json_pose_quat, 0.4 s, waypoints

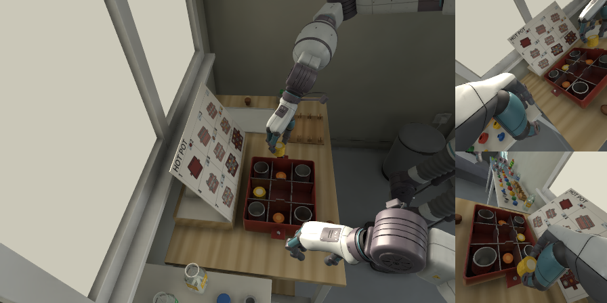R 662 82 140, 2 3 -100, 62 78 3, 24, tips 22 27 153, 23 88 154, 9 54 84. L 549 514 213, 0 0 -100, -97 25 0, 44, tips 21 -26 153, 30 -90 155, 6 -90 154. Base. Camera 654 819 928, 18 -64 -74, -98 -18 -9
{"right": {"position": [0.662, 0.082, 0.140], "rotation": [0.004, 0.328, 0.944, 0.016], "gripper": 0.024, "thumb": [0.022, 0.027, 0.153], "index": [0.023, 0.088, 0.154], "middle": [0.009, 0.054, 0.084]}, "left": {"position": [0.549, 0.514, 0.213], "rotation": [0.000, 0.613, -0.790, -0.001], "gripper": 0.044, "thumb": [0.021, -0.026, 0.153], "index": [0.030, -0.090, 0.155], "middle": [0.006, -0.090, 0.154]}, "base": [0.000, 0.000, 0.000]}

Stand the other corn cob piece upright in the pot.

{"right": {"position": [0.572, 0.221, 0.139], "rotation": [0.004, 0.328, 0.945, 0.017], "gripper": 0.009, "thumb": [0.022, 0.031, 0.153], "index": [0.023, 0.084, 0.154]}, "left": {"position": [0.549, 0.514, 0.214], "rotation": [0.000, 0.613, -0.790, 0.000], "index": [0.030, -0.090, 0.154]}}
